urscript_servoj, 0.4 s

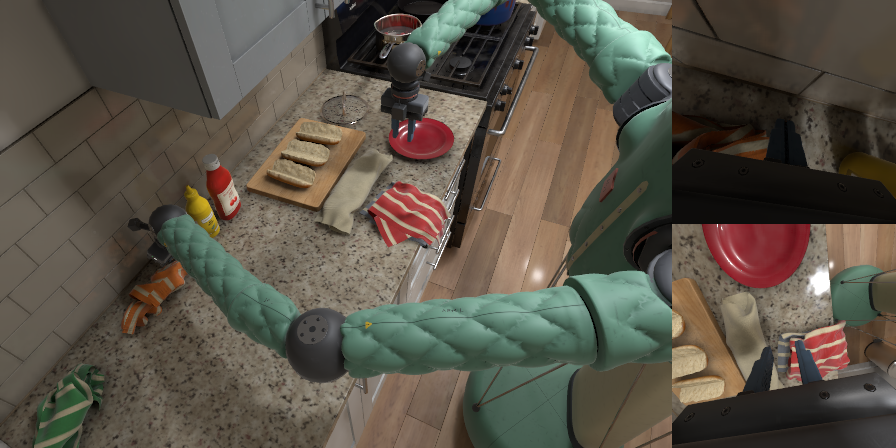R joints 109 58 -106 127 -83 83 -14, 613 -238 613, 0 0 -100, -99 14 0, 31. L joints 81 24 -88 51 74 -57 25, 1137 213 453, 45 -7 -89, -10 -99 2, 2. Torso joints 715. Base. Camera 411 681 1366, 27 -58 -76, -94 -33 -8
servoj([1.8943, 1.0083, -1.8575, 2.2179, -1.4499, 1.4543, -0.2474]) # right
rq_move(183) # right
servoj([1.4133, 0.4104, -1.5357, 0.8848, 1.2974, -1.0016, 0.4432]) # left
rq_move(250) # left
set_torso([0.715])
set_base([0.000, 0.000, 0.0000])

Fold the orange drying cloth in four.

servoj([1.8951, 1.0091, -1.8572, 2.2194, -1.4498, 1.4546, -0.2467]) # right
servoj([1.4254, 0.4245, -1.5289, 0.9033, 1.2958, -1.0222, 0.4470]) # left
rq_move(254) # left
set_base([0.000, 0.000, -0.0001])
